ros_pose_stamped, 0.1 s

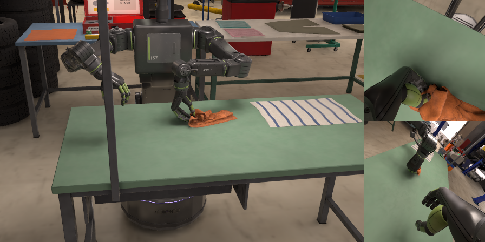R 559 -226 955, 1 0 -100, 3 100 0, 44, tips 15 17 124, 21 76 125, 4 76 125, -13 77 122, -27 79 109. L 439 85 819, 17 61 -78, 21 75 63, 5, tips 15 -33 125, 21 -54 126, 4 -52 126, -13 -49 122, -28 -54 109. Base. Camera 1961 -155 1529, -90 12 -43, 13 99 1
right_pose: {position: {x: 0.5591, y: -0.2259, z: 0.9555}, orientation: {x: 0.017, y: 1.000, z: 0.000, w: 0.003}}
right_gripper: {position: 0.0443}
right_thumb: {thumb_x: 0.0148, thumb_y: 0.0171, thumb_z: 0.1240}
right_index: {index_x: 0.0209, index_y: 0.0763, index_z: 0.1253}
right_middle: {middle_x: 0.0041, middle_y: 0.0764, middle_z: 0.1249}
right_ring: {ring_x: -0.0127, ring_y: 0.0766, ring_z: 0.1220}
right_little: {little_x: -0.0274, little_y: 0.0786, little_z: 0.1092}
left_pose: {position: {x: 0.4389, y: 0.0852, z: 0.8194}, orientation: {x: 0.126, y: 0.934, z: 0.331, w: 0.045}}
left_gripper: {position: 0.0052}
left_thumb: {thumb_x: 0.0148, thumb_y: -0.0327, thumb_z: 0.1251}
left_index: {index_x: 0.0214, index_y: -0.0536, index_z: 0.1265}
left_middle: {middle_x: 0.0042, middle_y: -0.0523, middle_z: 0.1260}
left_ring: {ring_x: -0.0128, ring_y: -0.0493, ring_z: 0.1219}
left_little: {little_x: -0.0277, little_y: -0.0535, little_z: 0.1093}
base: {forward: 0.0000, left: 0.0000, turn_left: 0.000}

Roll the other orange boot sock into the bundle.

right_gripper: {position: 0.0445}
right_thumb: {thumb_x: 0.0148, thumb_y: 0.0165, thumb_z: 0.1243}
right_index: {index_x: 0.0209, index_y: 0.0761, index_z: 0.1253}
right_middle: {middle_x: 0.0041, middle_y: 0.0771, middle_z: 0.1248}
right_ring: {ring_x: -0.0126, ring_y: 0.0768, ring_z: 0.1221}
right_little: {little_x: -0.0271, little_y: 0.0791, little_z: 0.1096}
left_pose: {position: {x: 0.4395, y: 0.0906, z: 0.8345}, orientation: {x: 0.099, y: 0.954, z: 0.281, w: 0.030}}
left_gripper: {position: 0.0000}
left_thumb: {thumb_x: 0.0148, thumb_y: -0.0396, thumb_z: 0.1242}
left_index: {index_x: 0.0212, index_y: -0.0479, index_z: 0.1246}
left_middle: {middle_x: 0.0043, middle_y: -0.0476, middle_z: 0.1251}
left_ring: {ring_x: -0.0128, ring_y: -0.0475, ring_z: 0.1218}
left_little: {little_x: -0.0278, little_y: -0.0500, little_z: 0.1093}
base: {forward: 0.0000, left: 0.0002, turn_left: 0.000}
